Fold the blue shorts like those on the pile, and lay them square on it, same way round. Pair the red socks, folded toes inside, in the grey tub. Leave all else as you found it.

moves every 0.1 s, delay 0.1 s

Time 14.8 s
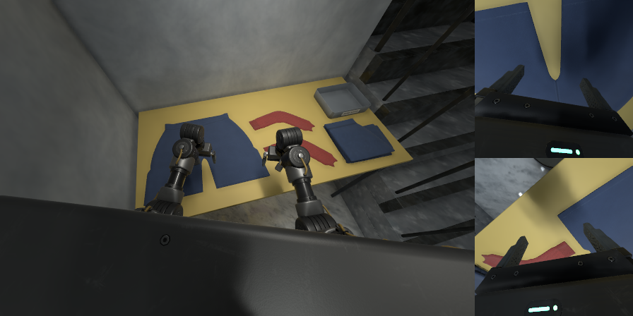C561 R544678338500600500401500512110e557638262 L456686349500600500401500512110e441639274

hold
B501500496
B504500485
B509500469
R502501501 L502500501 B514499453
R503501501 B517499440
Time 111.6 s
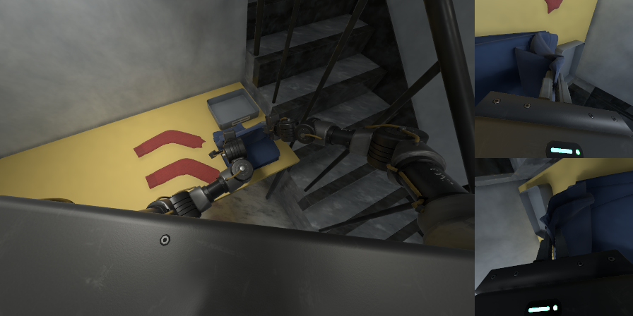C561 R532667390467565569528576442008e599592306 L488667369483564575485423563007e455635277

R508513485498500499500 L507513484497501500500e498503493
R507514485498500499500 L507513485498501499500
R507515484498500499500 L507514485498502499500
R507514485498500499500e505502496 L507514485497502499500
R506511487498500499500 L506512486497502500500
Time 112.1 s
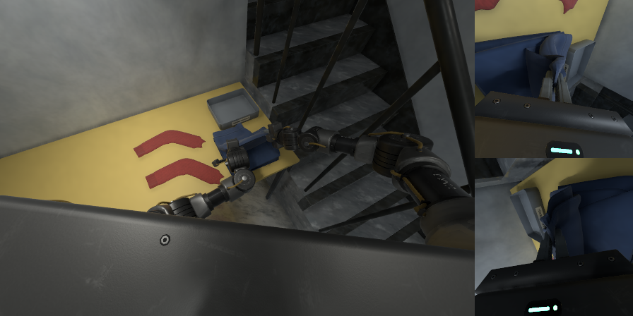C561 R535674382468567567529574439008e602595303 L492674361485567572486426566007e454637273

R505509490498500499500 L505509490498502500500
R504508493498500499500 L504508492
R503505496 L502505495499501499500
R501502498
hold
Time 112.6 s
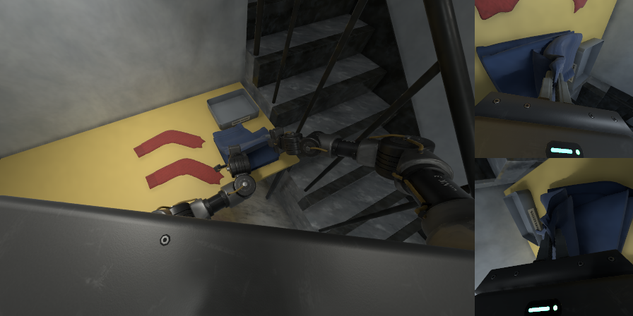C561 R537678378469569565530572437008e604595302 L494678357487569571488428568007e454638269

hold
hold
R501503498 L501503498
R502506496 L502506496
R504510493499500499500 L503510493499501500500
R505512491 L504512490
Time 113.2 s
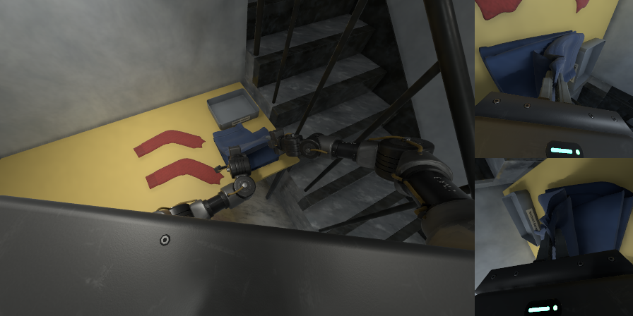C561 R538679377469570565530572437008e604596301 L494679356488570571488428569007e454638268

R505513490 L505513489499501500500
R505514489499500500500 L505514489499501500500
R505513490 L505513490499502500500
R505513490 L505513489
R505513490 L505513489500502500500
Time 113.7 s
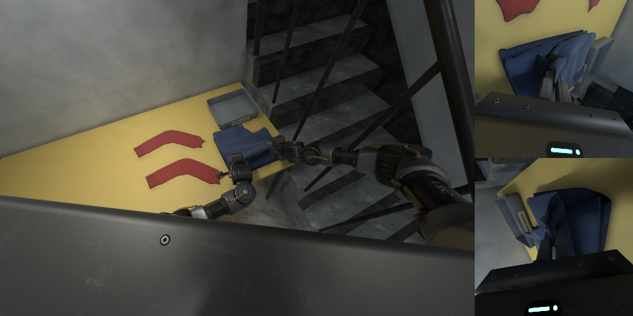C561 R540686372469571564530571436008e605599298 L497686351489571570489430570007e455639265

R505513489 L505513489500503500500
R505513489 L505513489500503500500
R505512489 L505512489500503500500
R504511491 L505510491500503499500
R503508494 L503507493
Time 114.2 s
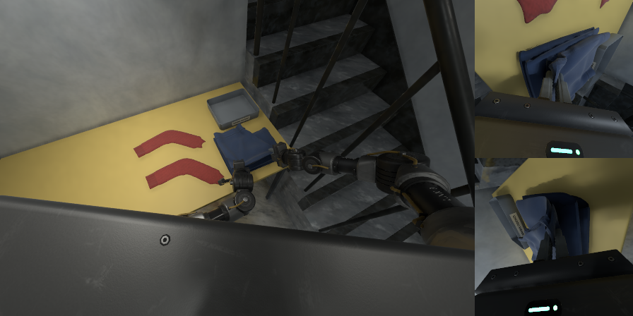C561 R543692366469571564530571436008e606603294 L499692345492571570492429570007e454640260

R502504497 L501504497500502500500
R501502499
L500501500
hold
hold
hold
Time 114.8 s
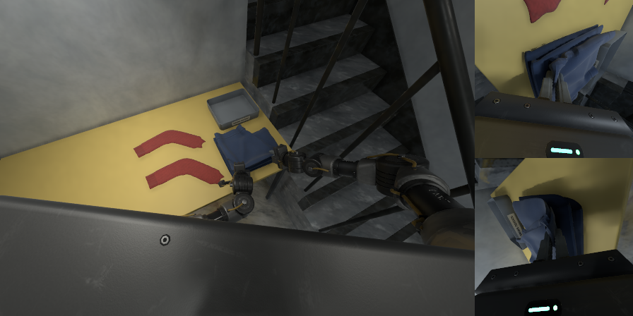C561 R544694365469571564530571436008e607605293 L500694344494571571494429570008e453641259

R500500500500500499519 L500501500500500500519
hold
hold
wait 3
R501499499 L501500498
R502499496500501500500 L502500495499501500500
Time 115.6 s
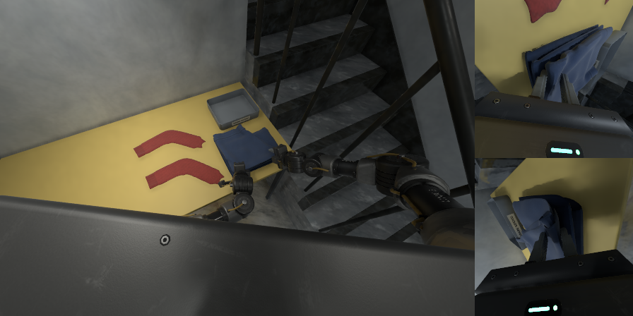C561 R544694365470571564531570436027e606604293 L500694344494571571494429570026e453641259

R505499491500503500500 L505499491499503500500
R506499486500504501500 L507498487500504500500
R508498485500504500500 L508498485500504500500
R508498485500505500500e510499494 L507497484500504500500
R507497485500505500500 L507497485500504500500
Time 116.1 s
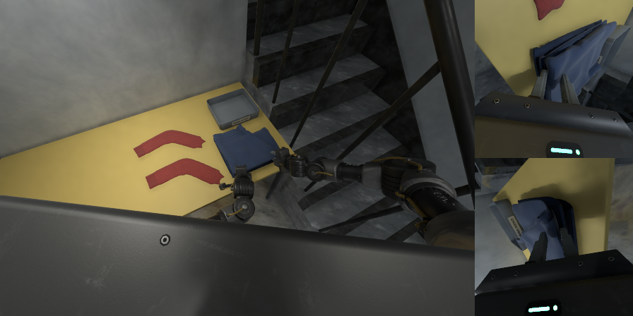C561 R546693361473571565528570435027e610605290 L503694339497571570497430571027e452641256

R508496486499506500500 L507496485499504500500
R508493486498507499500 L507493486498504500500
R508492486497507499500 L507491485497504499500
R507492487497506499500 L506492487497503500500
R505493491498505499500 L505493490497502500500
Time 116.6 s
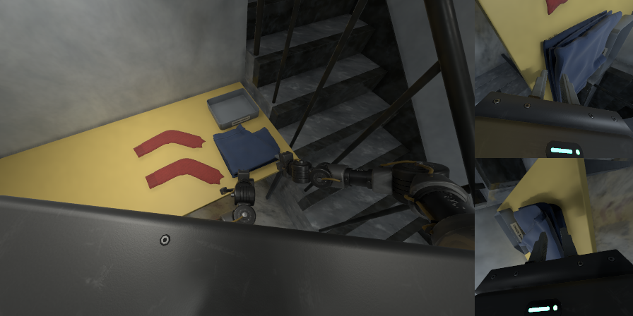C561 R550691353480573566521569430027e615604287 L506691332502573569502431573027e451642252

R503495494498504499500 L504495495
R502498498
hold
L499500500
hold
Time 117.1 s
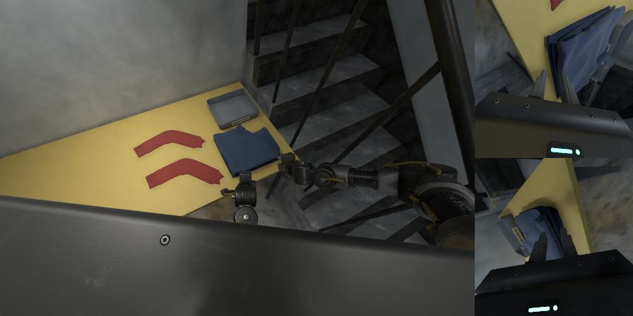C561 R552688350485575565518566427027e617603286 L508689329503574567503433574027e452642251

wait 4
R499500500
hold
hold
hold
Re501504494
Re502513484
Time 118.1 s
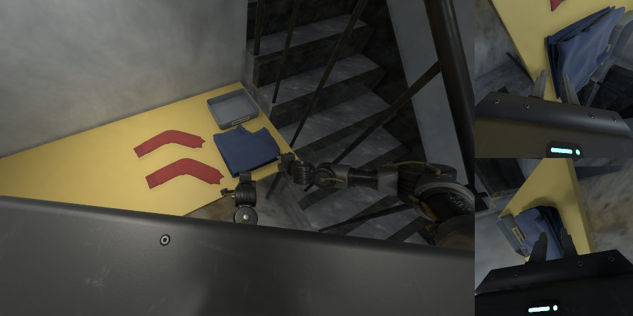C561 R551688351485575565518567428027e617603286 L508689329503574567503433574027e452642251

Re502521476
Re500524473
Re498523472
Re495523472
Re493523472
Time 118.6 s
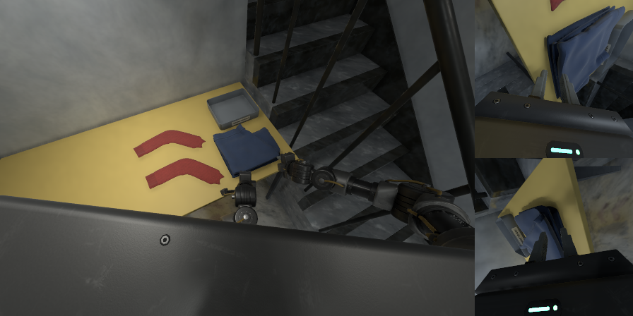C561 R551689351485575565518566427027e617612276 L508689329503574567503433574027e451642251

Re491523473
Re488523473
Re485523473
Re483522473
Re480522474
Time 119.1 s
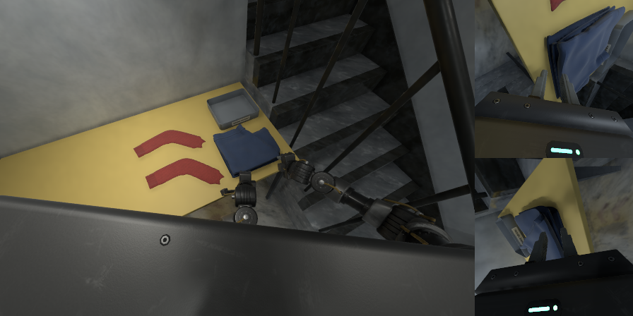C561 R552689351485575564518566427027e612624262 L507689329503574567503433574027e451642251

Re477520475
Re474520475
Re472519477
Re470518478
R500500500e478512485
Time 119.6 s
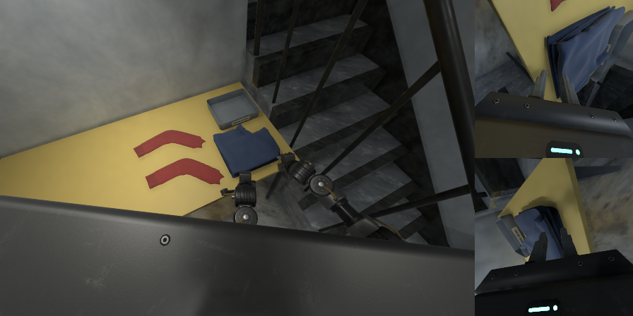C561 R552689351484575564518566427027e600634250 L507689329503574567503433574027e452642251

hold
hold
hold
R500499500500500501500 L498499500499499499500
R499498500 L496497501499496497500
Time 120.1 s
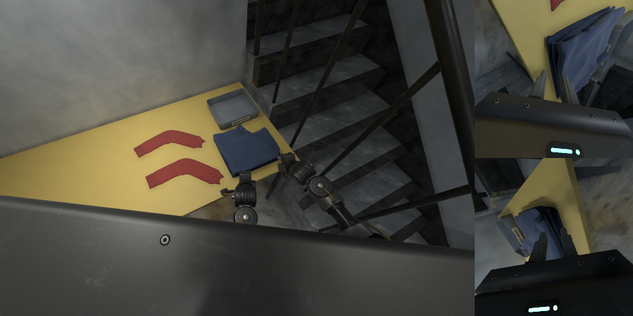C561 R552689350485575565518566427027e594637246 L507689329503574567503433574027e451642251

R499497500499500502500 L492496502498493496500
R499496500499500502500 L491495502497491494503
R499495500499500503500 L489494503496490493500
R499495499498500503500 L487494504496488492504
R498494499498501503500 L486494505496487492500
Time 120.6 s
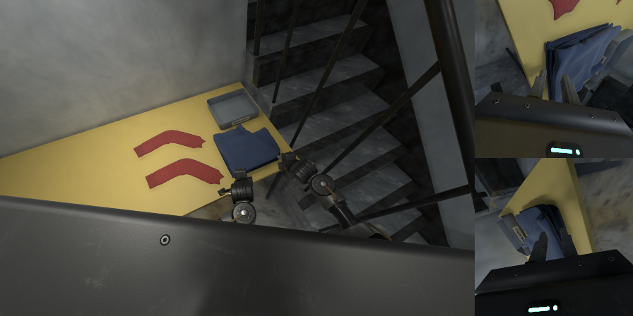C561 R551687350482575564516566427027e594637246 L504687330502577564489437577030e452642251

R498494500498501502500 L485494505496487492500
R497495500498501502500 L486494506496487491500
R498495501498502502500 L486495506496487491503
R498495500498502503500 L486495507496487492500e500499506
R498495500498502503500 L486496507496487492500
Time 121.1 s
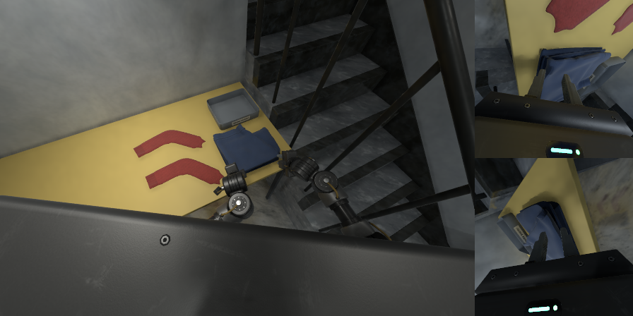C561 R550684350480576561511564424027e594637247 L496683333500582557460447575034e453642251

R499496500497502502500 L487497508496487492500
R498496501497502502500 L487498508496487492503
R498496501497503502500 L486498509496487492500
R498496501497503502500 L486499508496487492500e497500509
R497496501497503501500 L487500509496487492500e496500510
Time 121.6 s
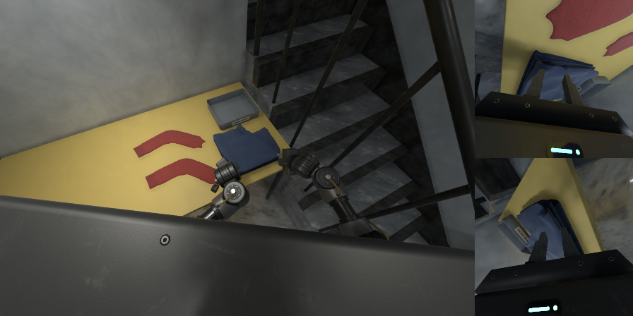C561 R549682351480578559505561421027e592637249 L489682337499586551437460567037e453641254

R497495502497504501500 L486500510496487492504
R497496503497504501500 L486500510496487492500
R497496503497505501500 L487500510496487492500
R496496503497505501500 L487500511496487492500e498499509
R496496503496506500500 L486501511496487492505e493500511
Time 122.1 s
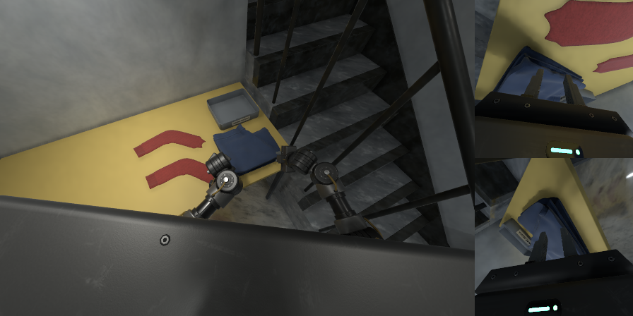C561 R548680352482581556498557418027e588638251 L483682342501589545419475552041e453641257

R496497504496506500500 L485501512496487492500e496499510
R495497505496506500500 L486501512496486492500e502498507
R496497506496506500500 L487500513496487492500e503498507
R496497506495507500500 L487501513496487492504e501498508
R496498505495507499500 L486501514496487492500e501499508
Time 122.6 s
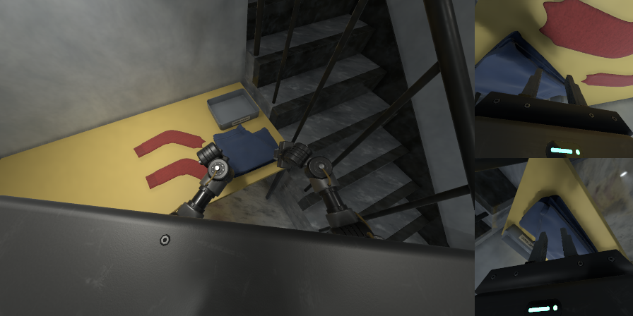C561 R546679354487584552490551415027e582638256 L477683348503592540407488535046e453640262

R495497506496507499500 L487501513496487492500e501498507
R496498504 L491501508e494500504
R498499501499502500500 L496500503499497498500e486502500
Le482504498
L500499500500499500503e485503498
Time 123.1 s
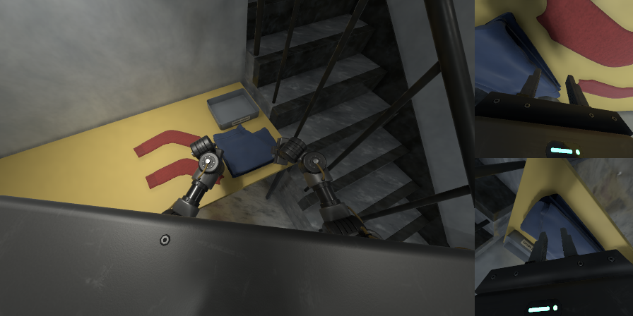C561 R544678356492587548482547413027e578638260 L472683353507593535402500520050e450640265

R499499502498502499500 L496501504499496498500e495501499
R497498504497504499500 L493501508498493495500e507499501
R496498505497505499500 L493502509498493495500
R498499503498504500500 L495501506498495496500
R499499501499502500500 L497500503499497498500
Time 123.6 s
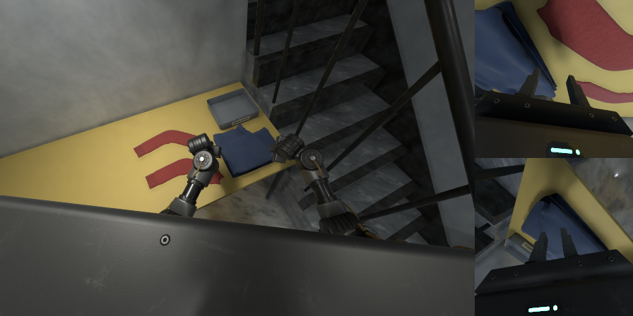C561 R543677357495589546478544413027e576637262 L469684355508594533401505511053e449640265

hold
hold
hold
hold
hold
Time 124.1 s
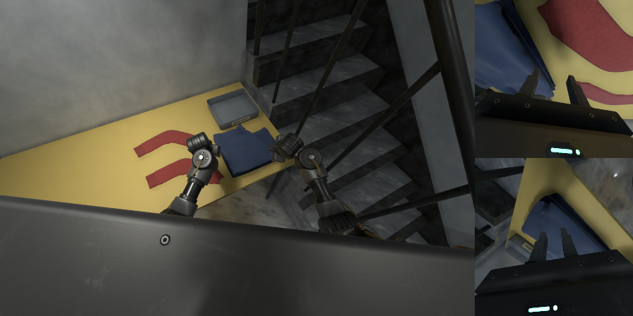C561 R543677357496589545477543413027e575637263 L469684356509594533401506509053e450640266

hold
B500500505
B501500515
R500500500 B502500527
R499500501 B502500538
R498501501 L498501500 B503500548
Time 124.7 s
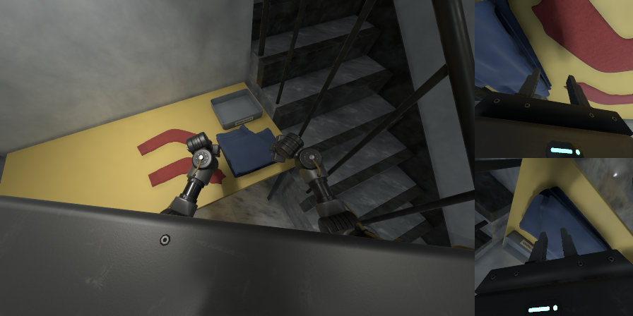C561 R543677358495589545477543413027e575637263 L468684356509594533401506509053e450640266

B503500557
B504500565
R499499500 B504500572
B505500578
L499500500 B505500582
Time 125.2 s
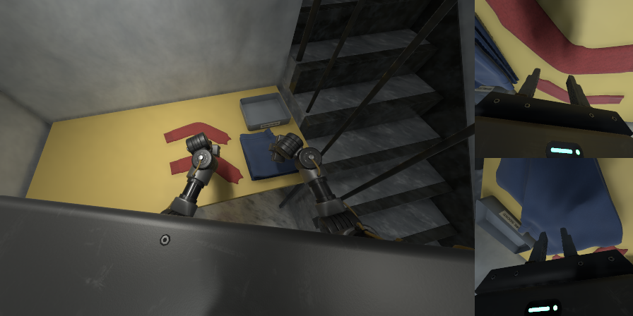C561 R543677358496589545477543413027e574637266 L468684356509594533401506509053e449640265

B505500584
B505500585
B505500584
B505500582
B505500578
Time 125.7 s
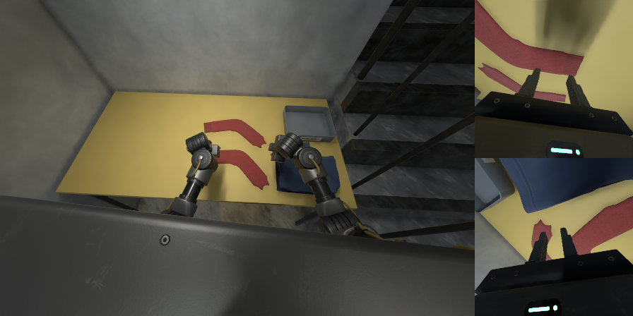C561 R543677358496589545477543413027e575637263 L468684356509594533401506509053e450640265

B505500573
B504500567
B503500558
B503500549
L501499500 B503500540
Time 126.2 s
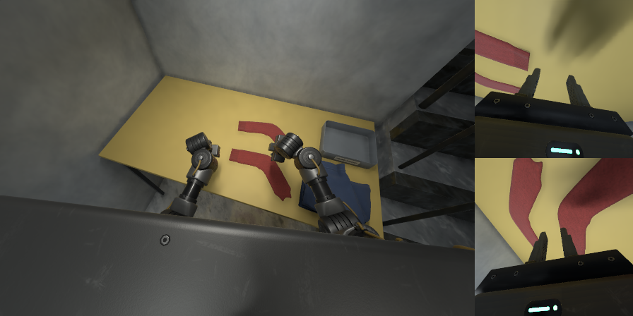C561 R543677357496589545477543413027e575637263 L468684356509594533401506509053e450640265

R501500500 B502500528
R502500500 B501500517
R503500499 L502500500 B502500505
B512500492
B527500479
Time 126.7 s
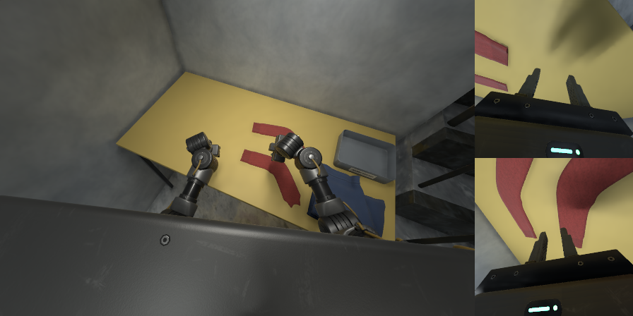C561 R543677357496589545477543413027e575637263 L469684356509594533401506509053e450640266

B542499468
L502504506 B551498462
B556498459
R501501501 B552498464
B542499470
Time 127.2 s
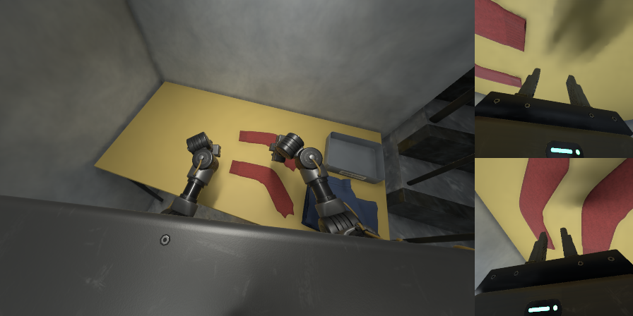C561 R544677357496589545477543413027e575637262 L469684355509594533401506509053e450640265

B528500480
hold
R498497497
L498498497
hold
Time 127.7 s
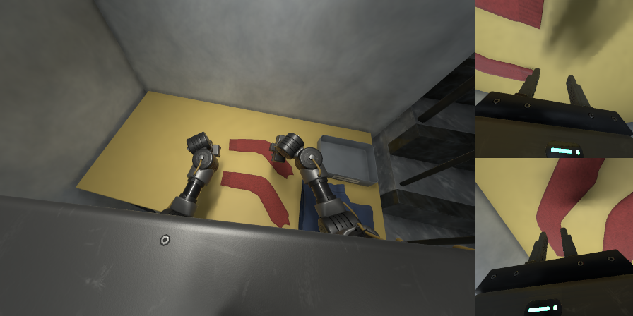C561 R543677357495589545477543413027e575637262 L469684356509594533401506509053e450640265

hold
R501502502
hold
hold
hold
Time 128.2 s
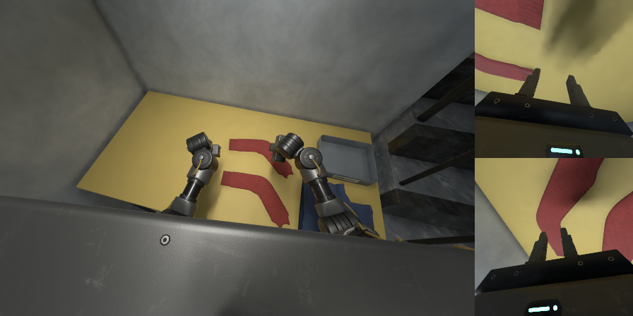C561 R543677357496589545477543413027e575637262 L469684356509594533401506509053e450640265

hold
R503500498500502501500
R506500495500505501500
R511500490500508502500
R513500486500510503497
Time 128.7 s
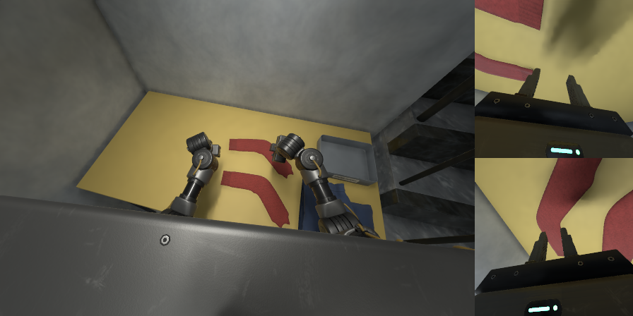C561 R544677356496589545474543413027e575637261 L469684356509594533401506509053e450640265

R517500483500513504500
R519500482500515504500
R522500483500515505500
R521500483500515505500
R521501483499515505500
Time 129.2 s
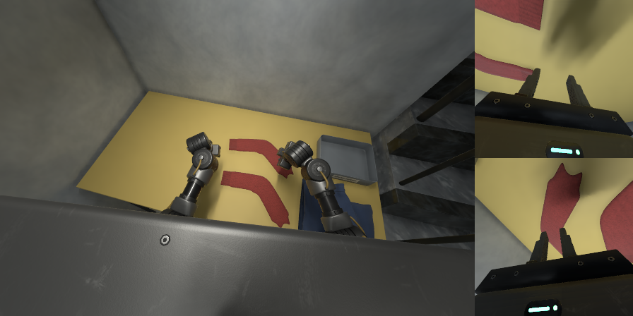C561 R553677349500589546453541422024e578640252 L469684356509594533401506509053e450640266

R521500483499515504500
R521500483499515504500
R522500484500516504497
R522501484500516505500
R523500485499515505500
